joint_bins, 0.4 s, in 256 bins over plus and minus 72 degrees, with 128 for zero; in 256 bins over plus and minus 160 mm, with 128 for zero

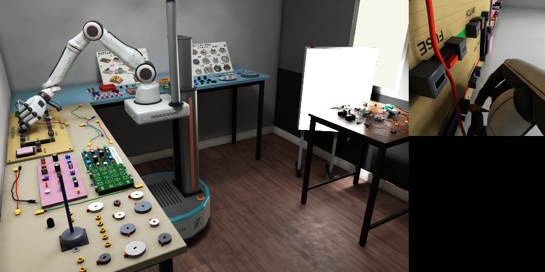R joints 17 41 103 -66 -64 -9, 768 -1 896, 83 7 -55, -5 100 5, 0, tips 22 51 154, 26 81 156, 9 64 89, -14 61 79, -31 59 72. Torso joints 529. Base. Camera 618 1889 1516, -41 -83 -39, -89 45 -2

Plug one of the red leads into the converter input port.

128 129 128 128 128 127 0 128 128 128 128 128 128 128 128 128 128 128 128 128 128 128 128 128 128 128
